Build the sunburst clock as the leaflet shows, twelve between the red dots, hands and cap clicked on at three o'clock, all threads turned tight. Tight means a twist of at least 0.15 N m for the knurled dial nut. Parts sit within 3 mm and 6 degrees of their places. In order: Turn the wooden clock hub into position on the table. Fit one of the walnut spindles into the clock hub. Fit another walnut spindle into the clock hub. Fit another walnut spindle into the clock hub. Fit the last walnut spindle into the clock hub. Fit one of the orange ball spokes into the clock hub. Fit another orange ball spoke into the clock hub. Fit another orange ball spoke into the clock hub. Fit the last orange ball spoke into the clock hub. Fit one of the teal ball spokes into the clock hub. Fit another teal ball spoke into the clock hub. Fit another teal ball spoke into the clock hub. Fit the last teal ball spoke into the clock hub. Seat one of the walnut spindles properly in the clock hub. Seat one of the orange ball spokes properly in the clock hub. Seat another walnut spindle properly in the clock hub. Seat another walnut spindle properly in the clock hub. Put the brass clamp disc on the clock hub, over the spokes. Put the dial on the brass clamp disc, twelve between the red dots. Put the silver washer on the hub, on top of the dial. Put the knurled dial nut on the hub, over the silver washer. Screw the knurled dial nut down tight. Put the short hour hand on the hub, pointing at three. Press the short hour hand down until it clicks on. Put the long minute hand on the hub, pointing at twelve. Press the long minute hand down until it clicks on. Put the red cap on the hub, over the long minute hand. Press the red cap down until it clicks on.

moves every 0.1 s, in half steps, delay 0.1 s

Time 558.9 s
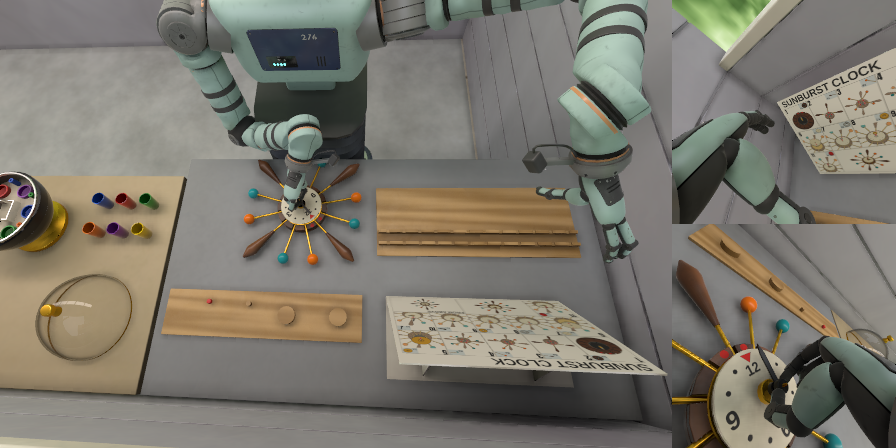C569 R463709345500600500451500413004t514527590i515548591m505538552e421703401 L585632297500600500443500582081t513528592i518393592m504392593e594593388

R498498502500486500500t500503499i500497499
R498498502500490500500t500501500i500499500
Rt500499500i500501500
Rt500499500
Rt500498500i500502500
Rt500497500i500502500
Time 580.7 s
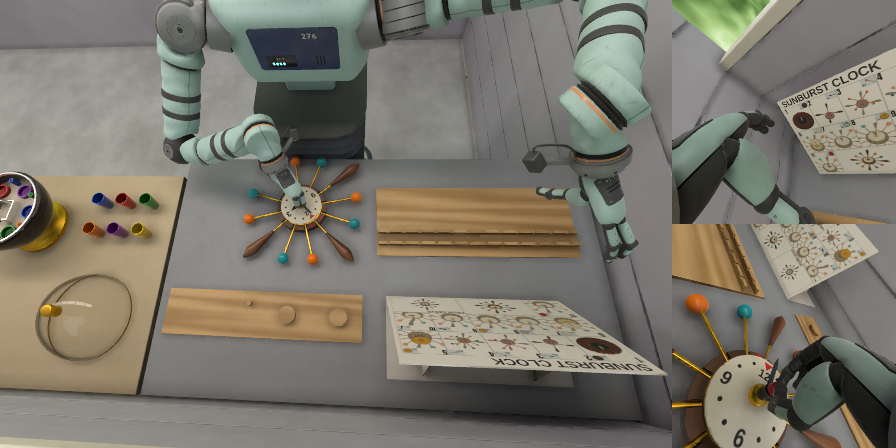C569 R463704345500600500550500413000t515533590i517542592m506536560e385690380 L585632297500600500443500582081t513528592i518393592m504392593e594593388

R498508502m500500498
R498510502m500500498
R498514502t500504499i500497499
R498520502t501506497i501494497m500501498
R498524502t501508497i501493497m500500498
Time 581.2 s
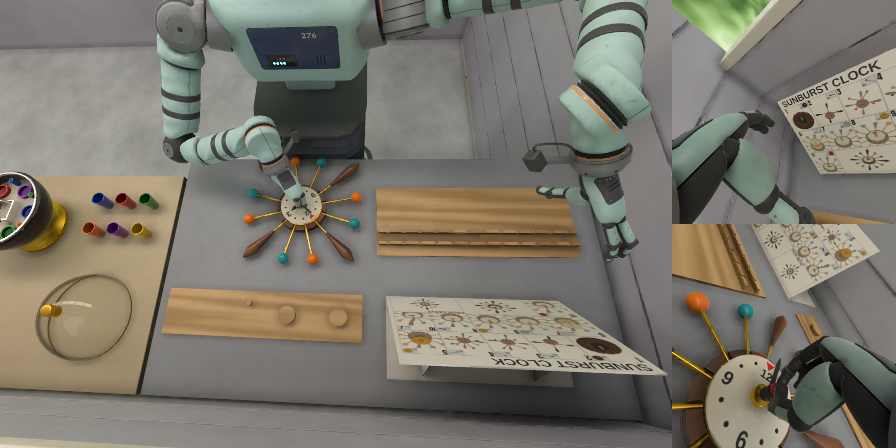C569 R464705345501600500550499413000t514533589i516542590m506536558e385690381 L585632297500600500443500582081t513528592i518393592m504392593e594593388

R496528502m500500497
R496530502
Rm500500498
R498498498500500500500 L498498498
hold
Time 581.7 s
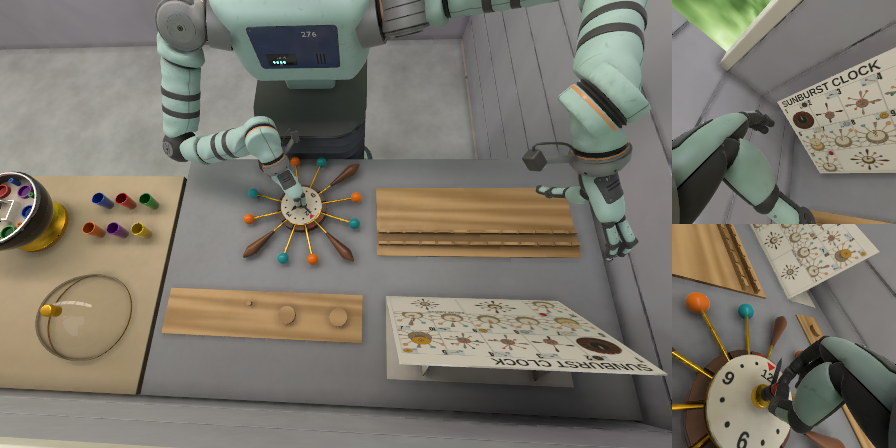C569 R464705345501600500550499413000t514533589i516542590m506536554e385690381 L585632297500600500443500582081t513528592i518393592m504392593e593593388

R498502500m500501499
hold
Rm500501499
R498500502
hold
R498498502
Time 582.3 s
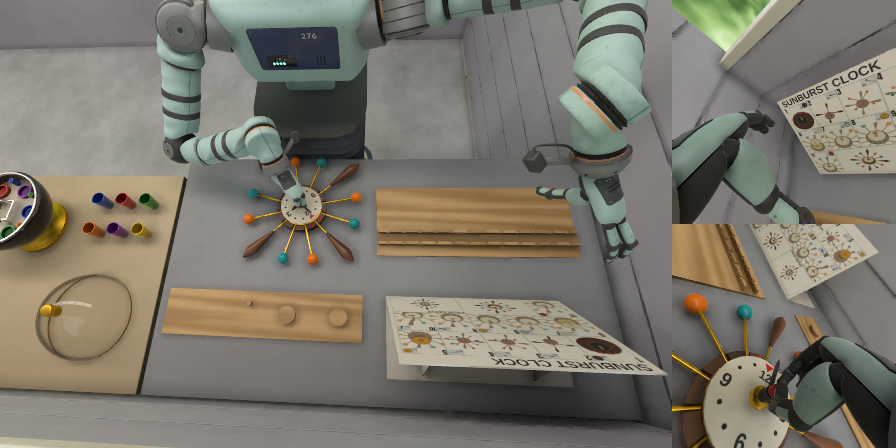C569 R464704344501600499550499413000t514534590i516542591m506538553e385690381 L585632297500600500443500582081t513528592i518393592m504392593e594593388

R496498504502500502500t501507497i501494497
R496498506t501506497i501495497
Rt501501499i500500499m500500502
Rt500494500i498508500m499500505
Rt500489501i498513501m500498507
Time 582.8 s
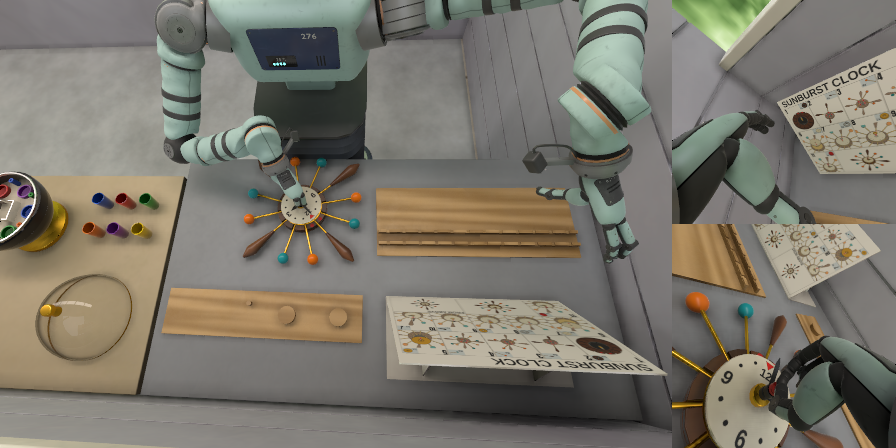C569 R463704345500600500550500413000t514533590i516544591m506537555e385690381 L585632297500600500443500582081t513528592i518393592m504392593e594593388

Ri498512501m500499507
Ri498509501
Rt500496500i499504500
R498496502t500499500i500501500
R498498502
R498506502
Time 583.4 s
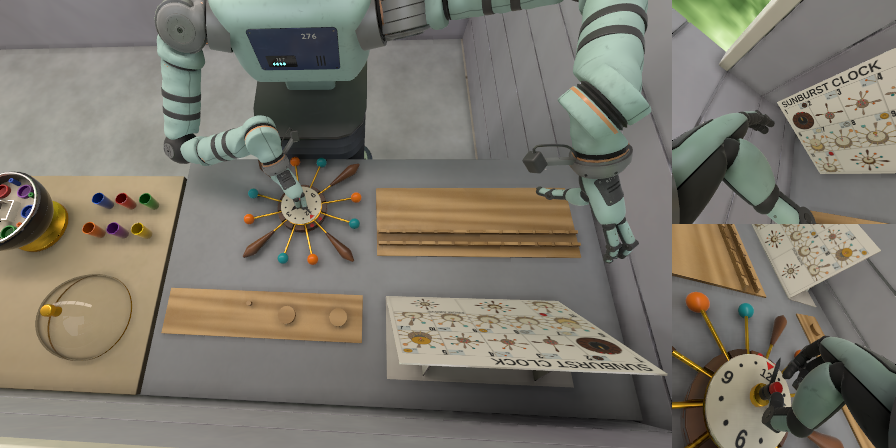C569 R463704345500600500550500413011t514523591i514556592m506536562e385690381 L585632297500600500443500582081t513528592i518393592m504392593e594593388

R498512502
R498508502
hold
hold
Rt500504500i500496500
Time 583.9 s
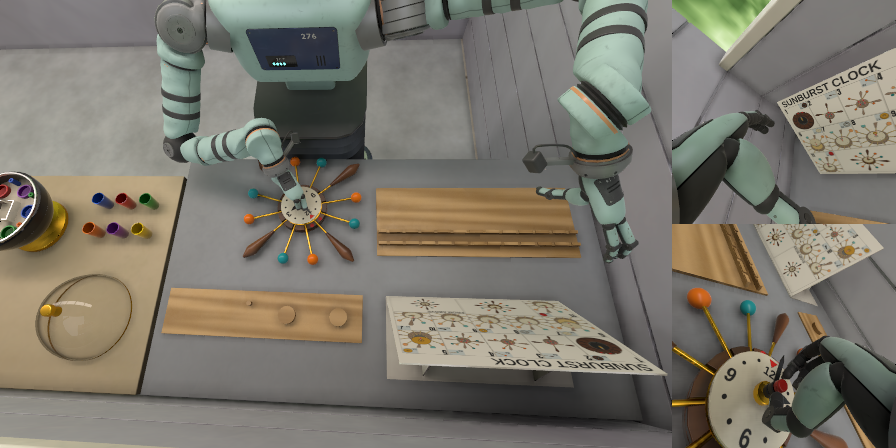C569 R463706345500600500550500413010t514523591i514556592m506536562e384690382 L585632297500600500443500582081t513528592i518393592m504392593e594593388

Rt501505500i501495500
Ri501495500
Ri501495500
Rt500497500i500495500
Rt500497499i500499500
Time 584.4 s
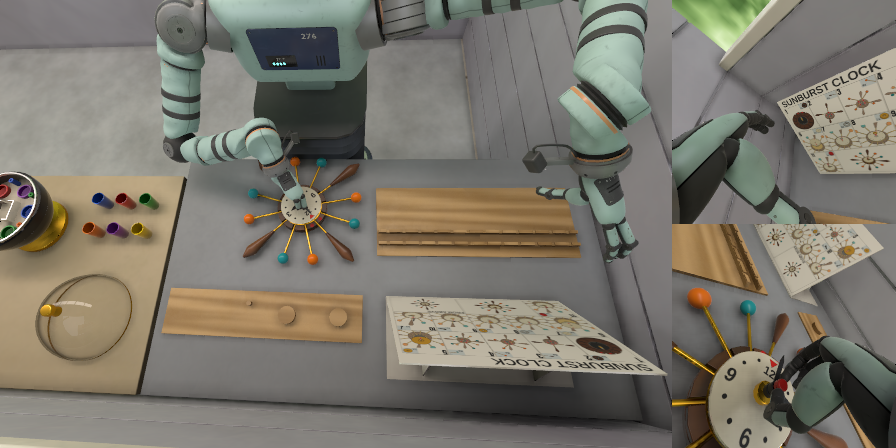C569 R463706345500600500550500413004t515526591i515549592m506536562e384690382 L585632297500600500443500582081t513528592i518393592m504392593e594593388

Rt500500498i500498498
Rt500504498i501496497m500500497
hold
Ri501496498
Rt501504499i501495498m500500497
R498494502
Rm500500497
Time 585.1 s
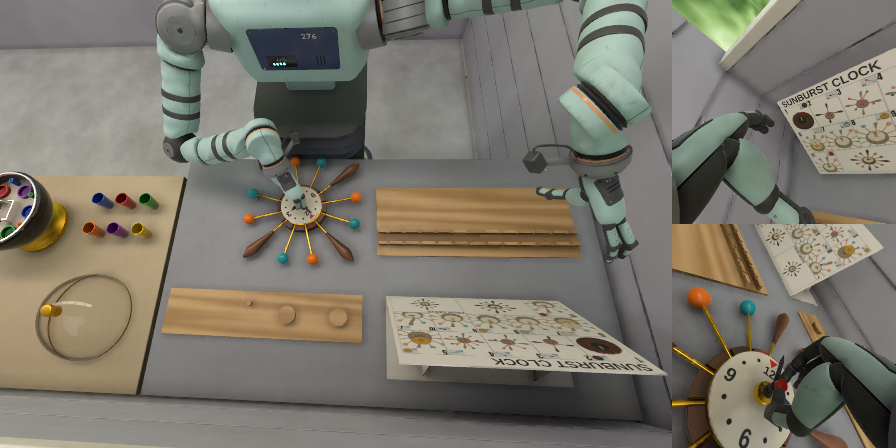C569 R463706345500600500550500413003t515527590i516549591m506537557e384690381 L585632297500600500443500582081t513528592i518393592m504392593e594593388

R500494502m500500497
R500492502
Rt500504498m500500498
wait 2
Rt500504499i500496499m500501499
Rt500501500i500499500m500501500
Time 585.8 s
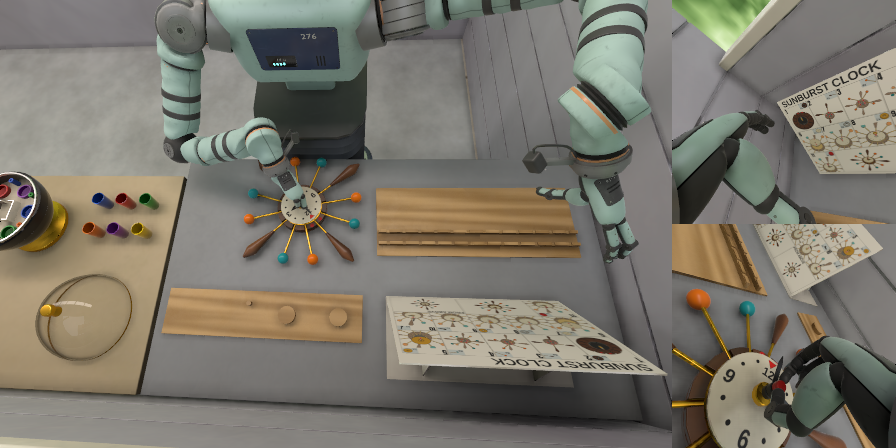C569 R464706345500600500550500413004t514526591i515549592m506537554e385690381 L585632297500600500443500582081t513528592i518393592m504392593e594593388

Rt500499500i500501500m500500501
Rt500499499i500502499m500499501
Rt500498499i500502499
Rt500497500i500503500
R498498502t500495500i500506500m500500501
Rt500498500i499505500m500500504
Rm500500505
Rm500500505
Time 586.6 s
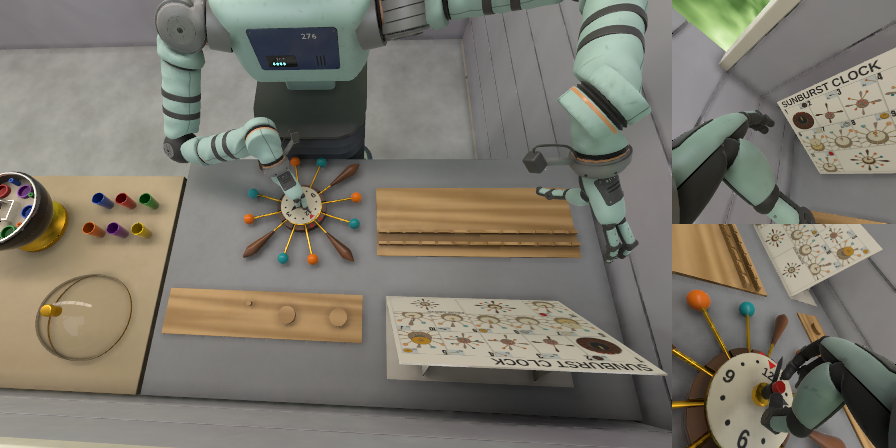C569 R464706345500600500550500413011t514522590i515555592m506536557e385690381 L585632297500600500443500582081t513528592i518393592m504392593e594593388

R498494502m499500504
R498482502
R498472502m500500502
R500466502
R500466502
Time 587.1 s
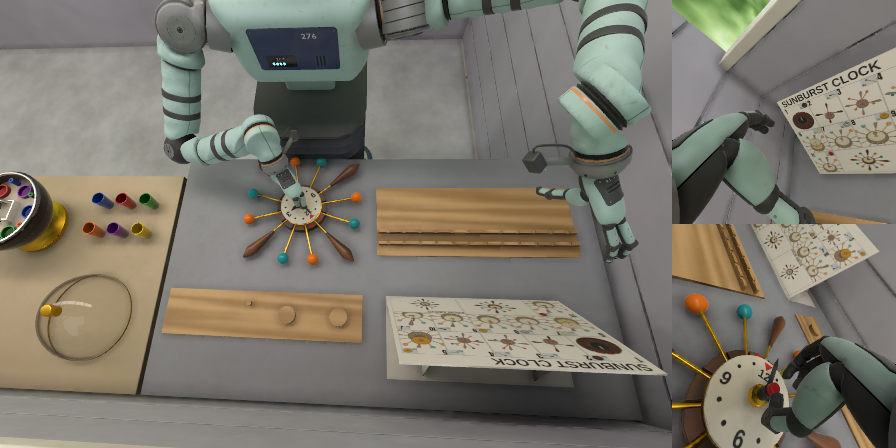C569 R463702345500600500550500413011t514522590i514556592m505536562e386690379 L585632297500600500443500582081t513528592i518393592m504392593e594593388

R498480502
hold
hold
R498478502t500497500i500504500
R500454502500498500500t499491501i499509500
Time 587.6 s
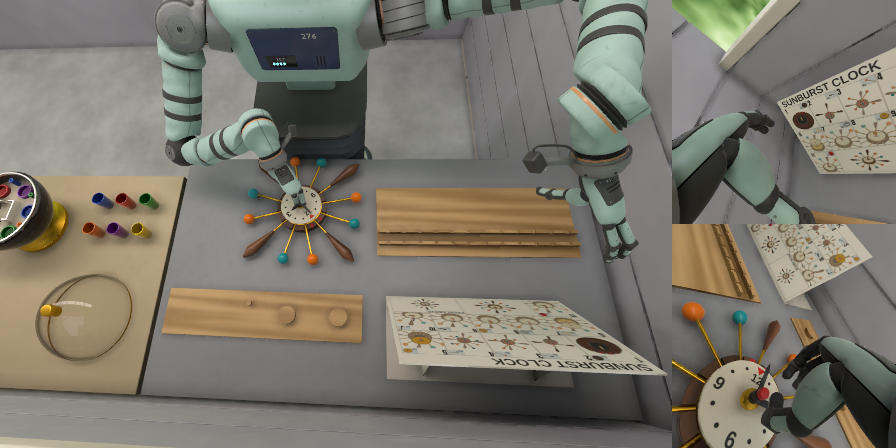C569 R463698345500600500550500413011t514522590i514556592m506536562e388689377 L585632297500600500443500582081t513528592i518393592m504392593e594593388

R500430502500490500500t498486502i498514501
R498418502500480500500t499484507i499517507
R498438502500468500500t499485511i499517513
R498468502500458500500t500483511i500515511
R498486502500464500500t501486507i500510505
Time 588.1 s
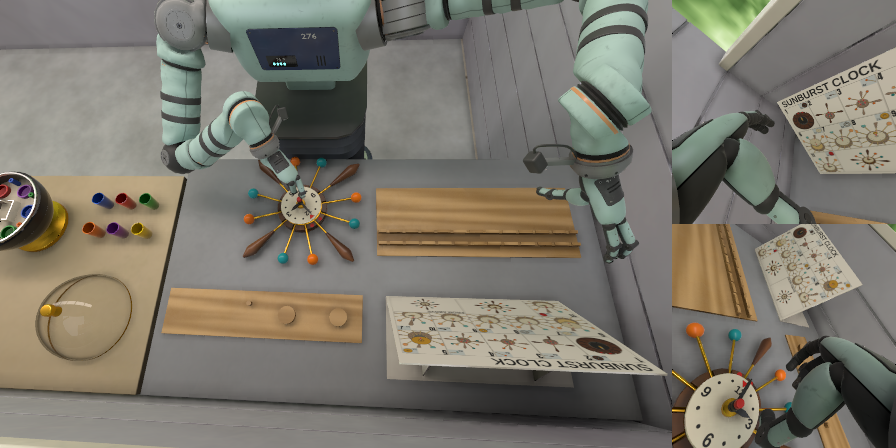C569 R463682345500600500566500425042t513503600i512580602m506536562e388682368 L585632297500600500443500582081t513528592i518393592m504392593e594593388

R498496502500476500500t500491502i501507500
Rt500495499
hold
R500496502500500500500
hold
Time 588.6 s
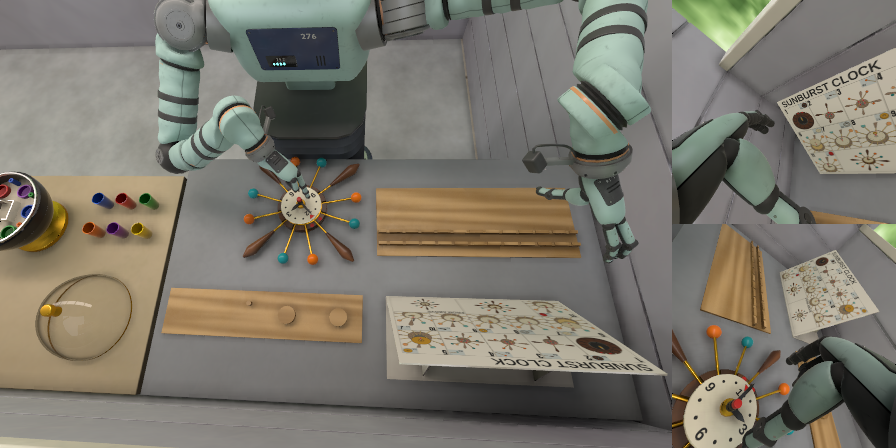C569 R463682345500600500576500435059t513490603i513588604m506536562e387682368 L585632297500600500443500582081t513528592i518393592m504392593e594593388

hold
hold
hold
hold
hold
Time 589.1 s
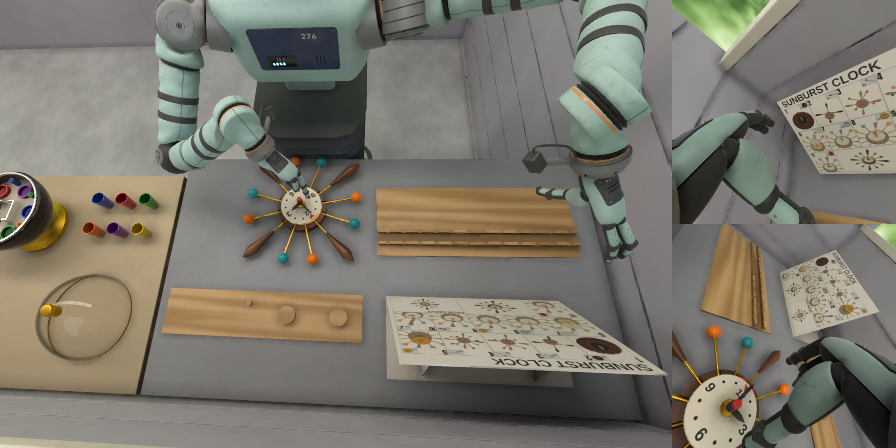C569 R464681345500600500576501435060t513490603i513588604m506536562e387682368 L585632297500600500443500582081t513528592i518393592m504392593e594593388

hold
hold
hold
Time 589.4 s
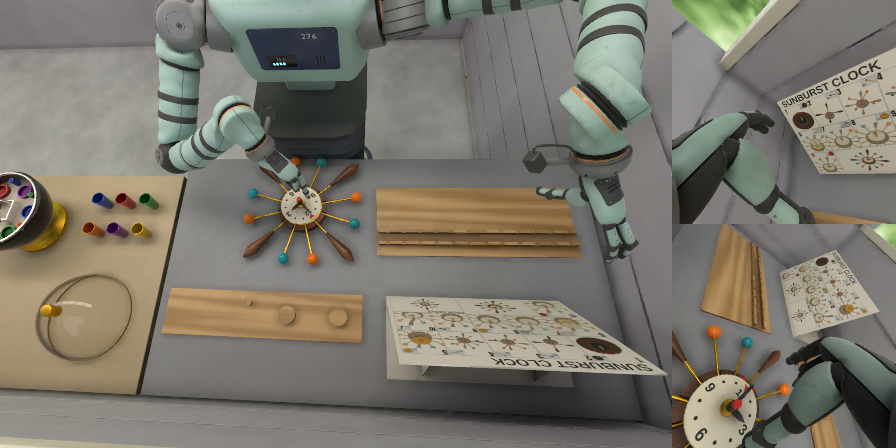C569 R464681345500600500576501435060t513490603i513588604m506536562e387682368 L585632297500600500443500582081t513528592i518393592m504392593e594593388

hold
hold
hold
hold
hold
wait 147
done
